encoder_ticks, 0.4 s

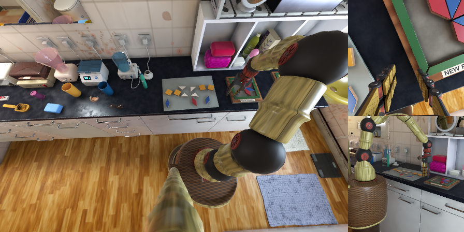R joints 21 12 34 92 0 41 -9, 543 -193 65, 1 -1 -100, -21 -98 0, 44. Torso joints 247. Camera 33 194 812, 36 3 -93, 9 -100 0
2283,2179,2436,3097,2046,2520,1950,44,247

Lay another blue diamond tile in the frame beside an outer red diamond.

2172,2105,2466,3190,2050,2477,2227,44,247
